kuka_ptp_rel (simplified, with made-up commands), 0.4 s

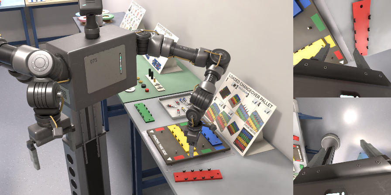R joints -26 135 29 107 -72 36 134, 452 -445 462, 0 0 -100, 0 -100 0, 110. L joints 79 36 -108 110 -70 -16 10, 436 247 96, -1 0 -100, 45 -89 -1, 74. Torso joints 931. Base. Camera 1224 -798 1107, -63 60 -49, 69 72 -1

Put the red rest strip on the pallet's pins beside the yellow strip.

R: PTP_REL {A1 0.23, A2 -0.06, A3 0.16, A4 0.52, A5 -0.03, A6 -0.09, A7 0.46}
L: PTP_REL {A1 -2.54, A2 -7.54, A3 2.09, A4 -15.74, A5 1.23, A6 2.72, A7 11.09}
